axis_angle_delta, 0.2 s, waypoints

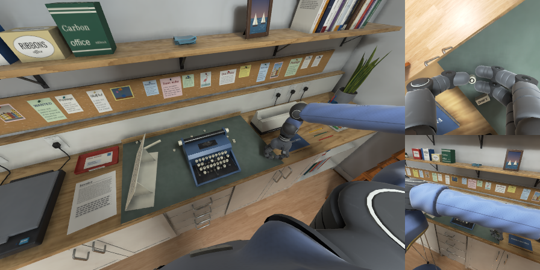R 498 -663 27, 0 1 -100, 59 81 0, 8, tips 0 -16 159, 15 14 160, -15 15 160. Base. Head -20 45. Camera 130 -38 801, 66 -24 -71, -34 -94 -1

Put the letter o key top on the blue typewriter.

position: 0.0 0.0 0.0; gripper: 0.5; thumb: 0.0 0.2 -0.2; index: 0.0 -0.1 -0.1; middle: 0.0 -0.2 -0.1
base: 0.0 0.0 0.0
head: 0.9 -0.2
